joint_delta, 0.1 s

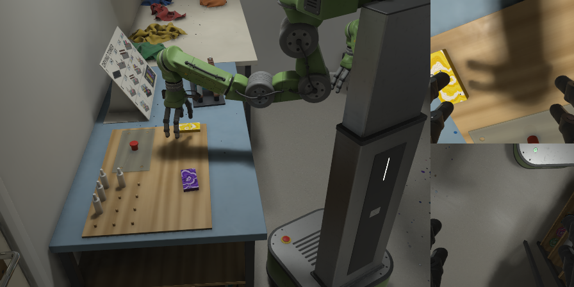R joints 24 -35 55 98 105 164 -8, 337 -310 22, 0 0 -100, 0 100 0, 126, tips 18 -74 147, 18 74 147, -18 74 147, -18 -74 147. L joints 53 -21 88 48 115 155 16, 323 515 101, 0 -1 -100, -70 72 -1, 114, tips 18 65 147, 18 -65 147, -18 -65 147, -18 65 147. Torso joints 680. Base. Camera -830 936 887, 73 -35 -58, -47 -88 -5

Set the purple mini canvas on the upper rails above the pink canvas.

L594476477544503487519499t500500500i500500500m500500500r500500500 B500500500
